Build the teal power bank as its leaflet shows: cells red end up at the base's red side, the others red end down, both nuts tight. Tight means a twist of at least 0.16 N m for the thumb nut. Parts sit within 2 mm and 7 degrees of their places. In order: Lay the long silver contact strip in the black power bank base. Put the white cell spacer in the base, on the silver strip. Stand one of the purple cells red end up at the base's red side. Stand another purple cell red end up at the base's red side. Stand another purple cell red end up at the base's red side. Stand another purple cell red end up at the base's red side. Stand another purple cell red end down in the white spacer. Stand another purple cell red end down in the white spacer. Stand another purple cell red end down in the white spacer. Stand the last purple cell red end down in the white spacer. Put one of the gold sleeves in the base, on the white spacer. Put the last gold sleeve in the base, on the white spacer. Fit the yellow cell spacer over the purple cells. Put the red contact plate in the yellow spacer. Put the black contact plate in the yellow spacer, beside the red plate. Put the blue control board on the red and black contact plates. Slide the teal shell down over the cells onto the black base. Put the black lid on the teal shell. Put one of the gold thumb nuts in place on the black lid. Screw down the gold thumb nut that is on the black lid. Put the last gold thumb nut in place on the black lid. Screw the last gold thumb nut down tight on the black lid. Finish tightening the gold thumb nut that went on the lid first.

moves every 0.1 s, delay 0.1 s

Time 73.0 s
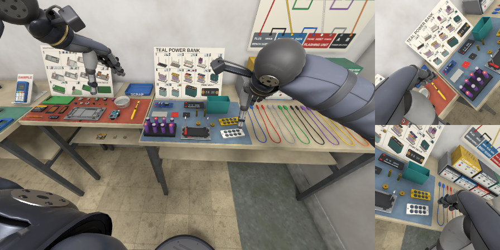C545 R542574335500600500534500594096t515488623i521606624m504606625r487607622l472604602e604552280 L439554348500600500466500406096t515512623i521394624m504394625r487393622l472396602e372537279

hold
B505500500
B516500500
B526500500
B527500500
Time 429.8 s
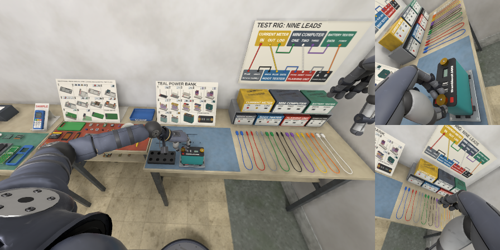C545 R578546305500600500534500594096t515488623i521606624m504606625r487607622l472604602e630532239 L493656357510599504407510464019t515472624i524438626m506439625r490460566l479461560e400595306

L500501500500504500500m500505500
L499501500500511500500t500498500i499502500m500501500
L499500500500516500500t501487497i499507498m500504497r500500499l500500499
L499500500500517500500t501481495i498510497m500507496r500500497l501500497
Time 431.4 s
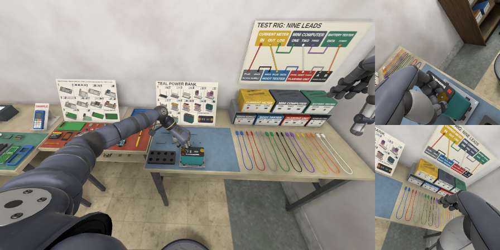C545 R578546305500600500534500594096t515488623i521606624m504606625r487607622l472604602e630532238 L493656358509599495413511549006t519465623i520435626m505452620r491459557l479459551e418595317

L501499500500514500500t497471486i497528488m501496503r499498499
Lt497468485i487527489m500502502l500499500
hold
Li489530487
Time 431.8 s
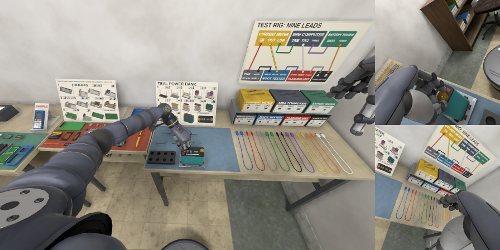C545 R578546305500600500534500594096t515488623i521606624m504606625r487607622l472604602e630532238 L493656358509599493422511562005t519464623i529437626m505452621r490457556l478458551e424595320

hold
Lt498483494i494516495
Lt500500499i501500500m500499500
Lt500501500i501498500m500498500
Lt500502499i500497499m500496500
L500500499t499502500i499496500m500495501
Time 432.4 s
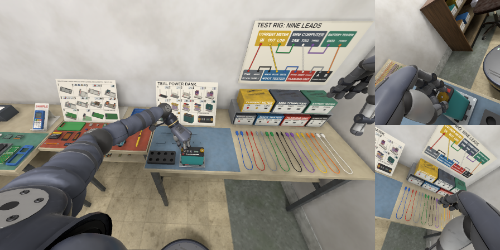C545 R578546305500600500534500594096t515488623i521606624m504606625r487607622l472604602e630532238 L493656358509599494422511562007t520466624i530436627m505452621r490457556l478458551e425595320

Lt498506500i499495499m500486502r500501502l500501501
Lt497507501i496498499m501482504r501503503l501502505
Lt497504501i496501499m501480505r500502506l500502503
Lt498500501i496503500r500501504l501502505
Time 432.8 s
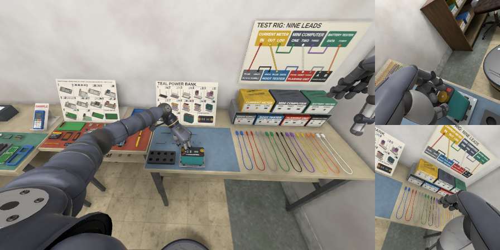C545 R578546305500600500534500594096t515488623i521606624m504606625r487607622l472604602e630532238 L493656358509599494422511562020t518471624i528431626m505442622r490459558l478459552e424595320

Lt498499500m501498501l501501504
Lt499501500i498500500r500500502l501501504
Lr500500502l500500502
L500499500i499499499m500501500r500500502l500500502
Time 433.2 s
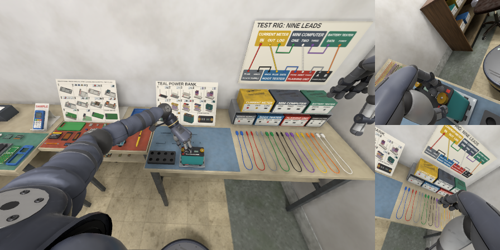C545 R578546305500600500534500594096t515488623i521606624m504606625r487607622l472604602e630532239 L493656358509599494422511561025t515473624i524433626m507432625r490460563l479461558e424595320

L500497499r500500502
L500497499r500500502
Lr500500502
hold
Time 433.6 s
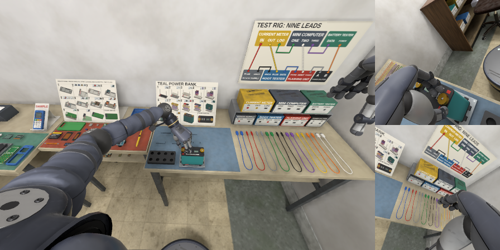C545 R578546305500600500534500594096t515488623i521606624m504606625r487607622l472604602e630532239 L493655358509599494422511562026t515474624i523432625m507433625r490460565l478461560e424595320

L500500500500501500500
hold
hold
L499500499500493500500
L499500498500485500500
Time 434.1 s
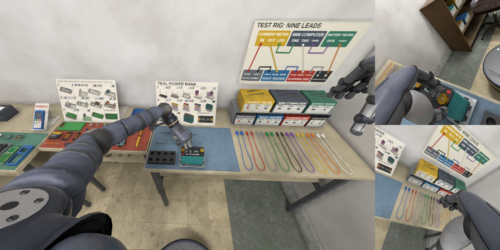C545 R578546305500600500534500594096t515488623i521606624m504606625r487607622l472604602e630532239 L493655358509599494422511562026t515474624i523432625m507433625r490460566l479461560e424595320

L498500498500482500500
L499500498500482500500e479499491
L499500499500483500500
L500500499500483500500
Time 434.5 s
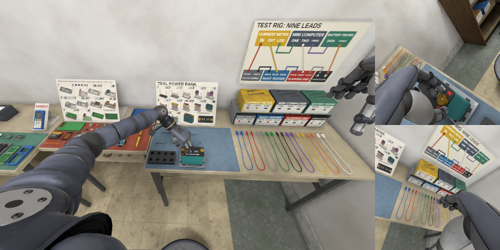C545 R578546305500600500534500594096t515488623i521606624m504606625r487607622l472604602e630532239 L493655357509599496409510539026t515474624i523432625m507433625r490460566l479461560e414595316

L500500499500482499500
L499500499500482499500
L499500500501482500500
L500500500501483500500
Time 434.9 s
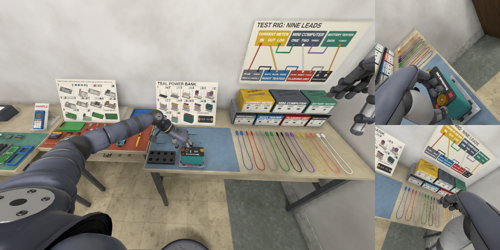C545 R578546305500600500534500594096t515488623i521606624m504606625r487607622l472604602e630532238 L493655357511599498402511517026t515474624i523432625m507433625r490460566l479461560e409595312

L500501499500483500500
L500500499500482500500
L500500499500482500500
L500500499500483500500
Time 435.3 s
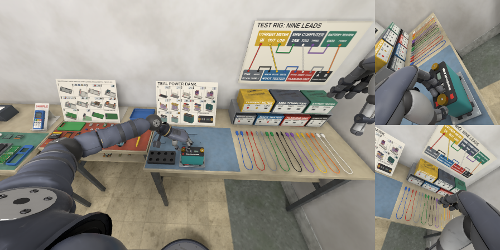C545 R578546305500600500534500594096t515488623i521606624m504606625r487607622l472604602e630532239 L493655357510599501401510491026t515474624i523432625m507433625r490460566l479461560e403594309

L500500499500483500500
L500500499500483499500e493496496
L500502499500489499500
L500502500
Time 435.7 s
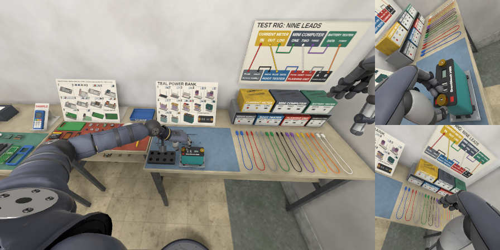C545 R578546305500600500534500594096t515488623i521606624m504606625r487607622l472604602e630532239 L493656357510599504406511467026t515474624i523432625m507433625r490460566l479461560e400593307

L500502500
hold
hold
Lt500496500i500503500m500504500
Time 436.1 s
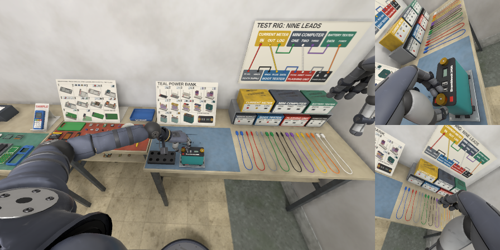C545 R578546305500600500534500594096t515488623i521606624m504606625r487607622l472604602e630532238 L493657357510599504408511464026t515474624i523432625m507433625r490460566l479461560e400593307

Lt500495500i500504500m500505500
Lm500505500
Lt500496500i500504500m500505500
Lt500496500i500499500m500505500
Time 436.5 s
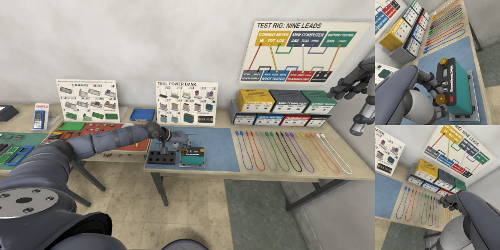C545 R578546305500600500534500594096t515488623i521606624m504606625r487607622l472604602e630532239 L493656357510599504408511464018t515469624i524436625m507438626r490460566l479461560e400593307

Lt500501500m500503500
Lt501487496i499506498m499506497r500500499l500500499
Lt503474489i498513496m499512493r500500497l501500497
L500501500500501500500t502476491i499511497m499510494
L500500500500507500500t502477491i499511497m499510495r500500497
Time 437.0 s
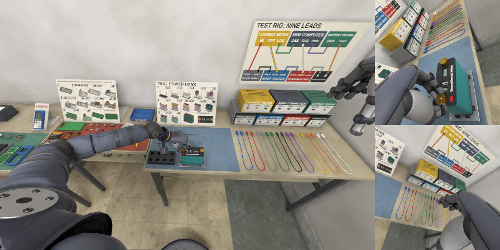C545 R578546305500600500534500594096t515488623i521606624m504606625r487607622l472604602e630532238 L493657357510599504407511464013t515467624i523437625m506441625r490460564l479461558e400593307

L501500500500514501500t502476490i498512496m499511495r500500497l501500497
L501500501500517501500i498513496
L500500501500518500500t502474489i498514495r500500497
L500500501500518500500t501471487i498516494m500512494r500500497l500500498
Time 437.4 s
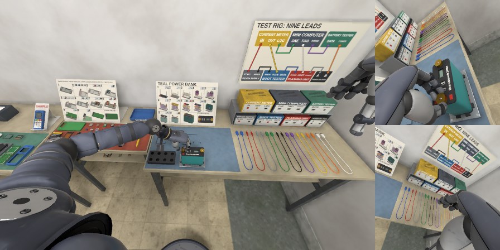C545 R578546305500600500534500594096t515488623i521606624m504606625r487607622l472604602e630532239 L493657357510599502402510483012t517466624i524436625m505442624r490460561l479461555e402593309

L501500501500518500500t501468485i497518493m500514493l500500498
L501499501500518500500t500468484i497519493r500499497l500499498
L501499500500517500500t498468484l500499498
L501499500500510500500m500512494
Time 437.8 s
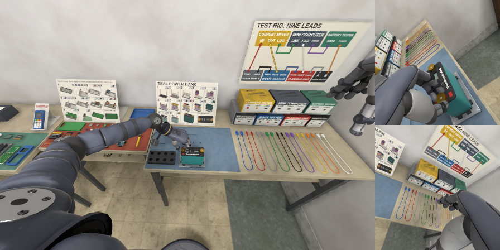C545 R578546305500600500534500594096t515488623i521606624m504606625r487607622l472604602e630532238 L493657357510599500401510509010t521465623i524436625m505443624r490460558l479460553e406594311

L501499499500504500500
Lt494469484m500511494r499498499l500499499
hold
L501499499500501500500t493469484
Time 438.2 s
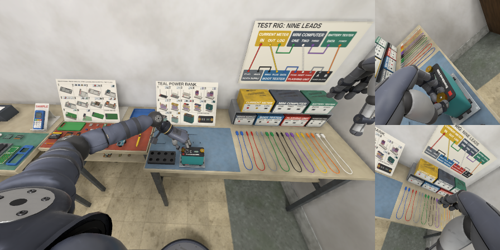C545 R578546305500600500534500594096t515488623i521606624m504606625r487607622l472604602e630532238 L493657357510599499402510515010t522465623i525436625m505444624r490458556l478459551e409594312

L501499500500507500500
L501499500500514500500t492469485r500499500l500499500
L502499500500517500500
L502499500500518500500t490470485i496520492
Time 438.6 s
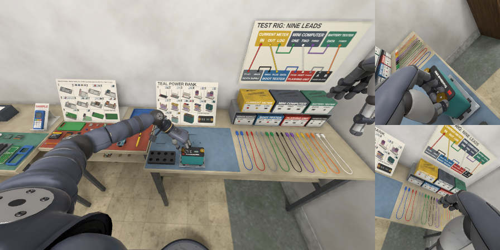C545 R578546305500600500534500594096t515488623i521606624m504606625r487607622l472604602e630532238 L493657357510599497404510527009t522464623i525436625m505445623r490457556l478458551e411595314

L501499500500519500500i496521492m501509495
L501499500500519500500
L501499500500518500500i497524491m501501500
L500500500500517501500t511475488i498521493m499508497e518495510
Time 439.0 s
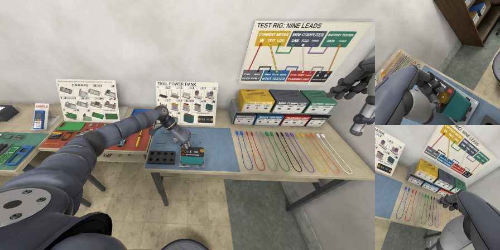C545 R578546305500600500534500594096t515488623i521606624m504606625r487607622l472604602e630532238 L494656358510599495415511552000t507454619i523440624m506448621r490457556l478458551e419595318

L498500501500511501500t510482492m499514494
L497500501m499516492
Lt508482491i498508497m499518491
Lt507482490i497509496m495519490
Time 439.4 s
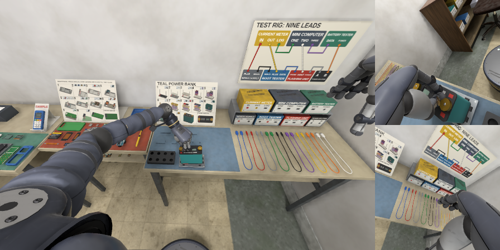C545 R578546305500600500534500594096t515488623i521606624m504606625r487607622l472604602e629532239 L494656358509599493423511562000t513448618i523450622m510443625r490457556l478458551e424594321

Lt507482490
L500500500500500500500t508481489i498510495m501519490
hold
hold
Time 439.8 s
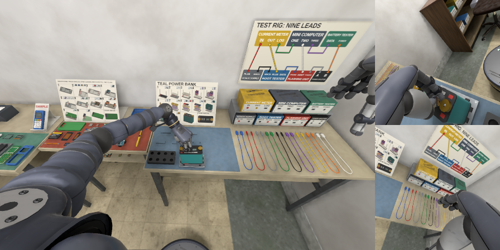C545 R578546305500600500534500594096t515488623i521606624m504606625r487607622l472604602e629532239 L495656357510599493423512563000t511448618i521450622m504444625r490457556l478458551e424594321

Lm500520490
Lm500520489
Lt508480489
Lt504513506i503491503m500503499r500501502l501501502
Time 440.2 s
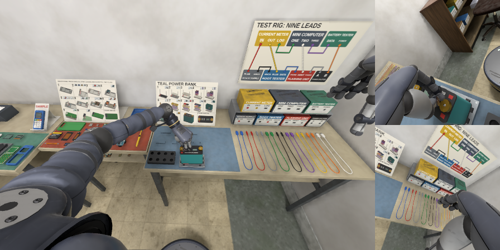C545 R578546305500600500534500594096t515488623i521606624m504606625r487607622l472604602e629532239 L495656357510599493423512563000t511448618i521450622m506444626r490457556l478458551e425594321

L498501500t504508504i502493502m500504498r500503510l501503508
L498501499t506494498i501501499m500511494r500502507l501503506
L498501499t506481490i498512495m498518490r500500502l501501502
L498502498t507477486i497515494m498520488r500500497l501499498
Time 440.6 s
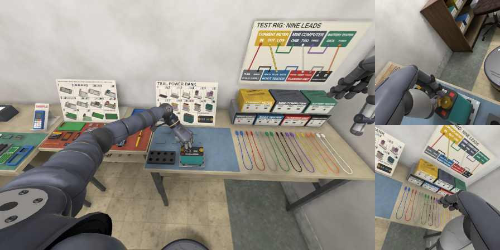C545 R578546305500600500534500594096t515488623i521606624m504606625r487607622l472604602e629532239 L495655357510599493423512563000t512449620i523445624m507443626r490460564l479461557e424594321

L498502498t506481490i498511496m496518490r500500497
L498502498t505486493i499508497m495516492r500500497l500500498
L499502498t504491496i500505498m497514493l500500498
L499502498t503496499i499503499m496511495r500499498l500499498
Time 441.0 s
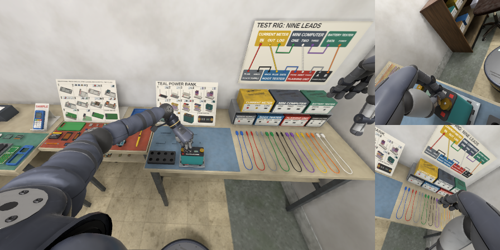C545 R578546305500600500534500594096t515488623i521606624m504606625r487607622l472604602e630532239 L496655356510599493423512563000t513448620i523448623m508443627r490459559l479460554e424594321

L500502498t503501501i499500500m498508496r500499500l500499500
L500499499t503505502i500498501m499506497r500500501l500500501
L500496499t503503502m500507497r500500502l500501502
L500492499t503501501i500501500m500507496r500500502
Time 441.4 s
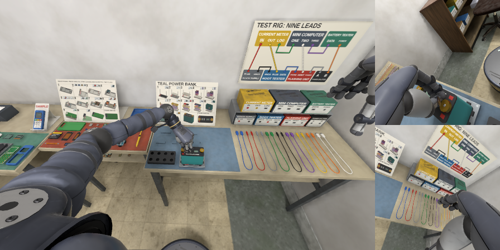C545 R578546305500600500534500594096t515488623i521606624m504606625r487607622l472604602e630532239 L496655356509599493423511563000t513450621i523446624m506444627r490459560l478460554e424594320

L500489500t503499500m499507496
L500488500t503498499i499503499m499508496
L501489500t503497499i499503499m499509496
L500493500t503496499i499504499
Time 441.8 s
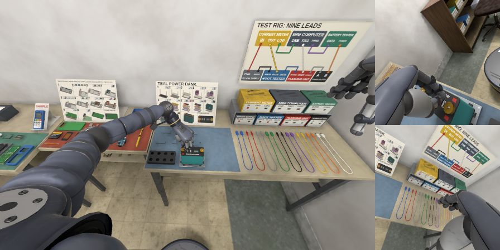C545 R578546305500600500534500594096t515488623i521606624m504606625r487607622l472604602e630532239 L496650355509599493423511562000t514450621i523446624m506445626r490459561l478460555e423593321

L500497500t503495498i499504498m500509495
Lt503493497i499504498m499510494r500500499
Lt503492497i499505498m499511494
Ll501500499
L500494500t503498499i500500499m500505496l501500500
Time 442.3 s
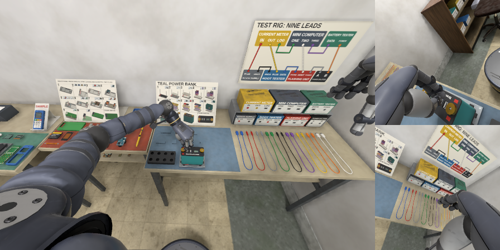C545 R578546305500600500534500594096t515488623i521606624m504606625r487607622l472604602e630532239 L496649355509599493423511562000t513450621i523447624m506445626r490459561l478460555e422592321

L500486499501500501500t502518504i501486502m501489500r500500502l501500502
L501473499502500503500t501537504i502475502m500476500r500501505l500501504
L501461499503500505500t501536504i501477501m500473499
L501457500504499505500t500527500i499481499m500480499r500501503e494478508
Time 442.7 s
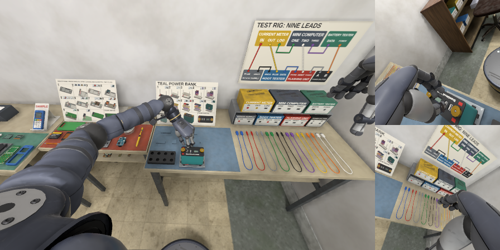C545 R578546305500600500534500594096t515488623i521606624m504606625r487607622l472604602e630532238 L496641355506600495422508563028t515472625i525430626m507430626r490459564l479461558e421590321

L501460499503499505500t500512499i499490499m500491499l500500501e495479507
L500469499502500504500r500500501e499485506
L500480500e500491504
L500491500501500501500
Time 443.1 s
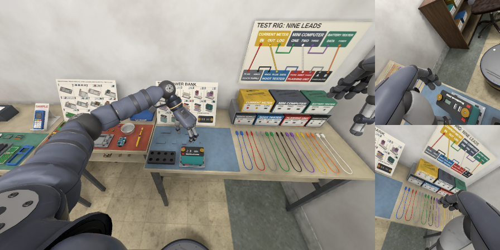C545 R578546305500600500534500594096t515488623i521606624m504606625r487607622l472604602e630532239 L496626355500600500422500562059t515490624i524416625m506416625r490460566l479461559e419582324

L500497500
L500500500500500500500
L500500500
hold
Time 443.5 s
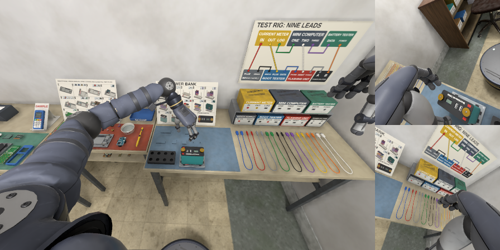C545 R578546305500600500534500594096t515488623i521606624m504606625r487607622l472604602e630532239 L496624355499600500422499562060t515491624i524416625m506416625r490460566l479461559e419580325

hold
hold
hold
hold
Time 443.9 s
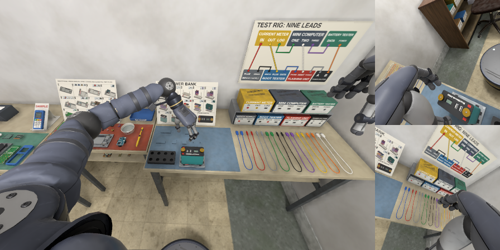C545 R578546305500600500534500594096t515488623i521606624m504606625r487607622l472604602e630532239 L496624355499600500422499562060t515491624i524416625m506416625r490460566l479461559e419581325

hold
hold
hold
hold
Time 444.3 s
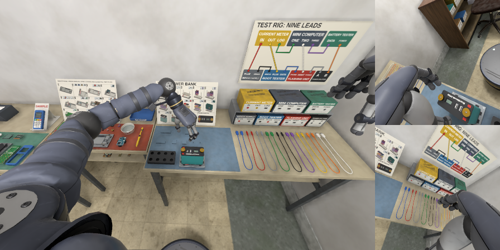C545 R578546305500600500534500594096t515488623i521606624m504606625r487607622l472604602e630532239 L496624355499600500422499562060t515491624i524416625m506416625r490460566l479461559e419581325

done
